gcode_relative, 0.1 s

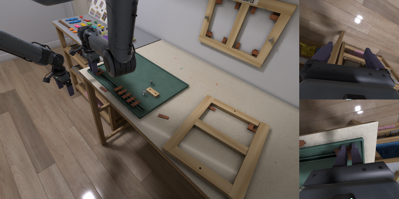R 191 143 825, 0 0 -100, 20 98 0, 18. L 61 269 694, 0 0 -100, 0 100 0, 94. Base. Camera -306 -559 1395, 61 38 -69, 58 -81 6

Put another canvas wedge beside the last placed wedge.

T1 G91 G1 X0.6 Y-1.1 Z5.9 A0.0 B0.0 C0.0 S16.9
